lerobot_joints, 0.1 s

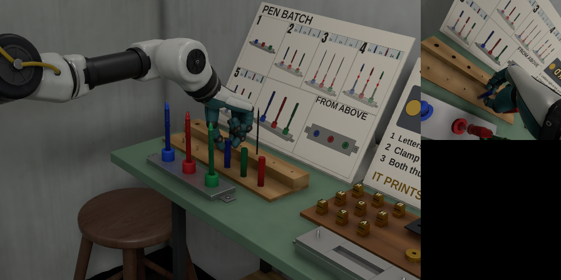R joints 18 23 67 14 -48 13, 535 -456 64, 5 -2 -100, 95 -31 5, 14, tips 15 32 124, 23 63 125, 6 60 125, -10 40 66, -21 39 59. Torso joints 436. Base. Camera -444 -1088 579, 75 52 -40, 57 -82 0
{"j1.pos": 18.3, "j2.pos": 23.4, "j3.pos": 67.3, "j4.pos": 13.8, "j5.pos": -47.8, "j6.pos": 12.6, "grip.pos": 14, "thumb_x.pos": 14.9, "thumb_y.pos": 32.2, "thumb_z.pos": 124.1, "index_x.pos": 23.2, "index_y.pos": 62.6, "index_z.pos": 124.9, "middle_x.pos": 6.2, "middle_y.pos": 59.5, "middle_z.pos": 125.3, "ring_x.pos": -9.7, "ring_y.pos": 39.9, "ring_z.pos": 65.9, "little_x.pos": -21.5, "little_y.pos": 38.9, "little_z.pos": 59.1, "t1.pos": 436.1, "forward.pos": 0.0, "left.pos": 0.0, "turn_left.pos": 0.0}

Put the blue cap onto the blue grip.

{"j1.pos": 18.3, "j2.pos": 23.4, "j3.pos": 67.3, "j4.pos": 13.8, "j5.pos": -47.8, "j6.pos": 12.5, "grip.pos": 8, "thumb_x.pos": 14.9, "thumb_y.pos": 35.2, "thumb_z.pos": 124.1, "index_x.pos": 23.2, "index_y.pos": 59.6, "index_z.pos": 124.9, "middle_x.pos": 6.2, "middle_y.pos": 54.5, "middle_z.pos": 125.3, "ring_x.pos": -9.8, "ring_y.pos": 40.5, "ring_z.pos": 65.1, "little_x.pos": -21.3, "little_y.pos": 38.4, "little_z.pos": 58.3, "t1.pos": 436.1, "forward.pos": 0.1, "left.pos": 0.0, "turn_left.pos": 0.0}
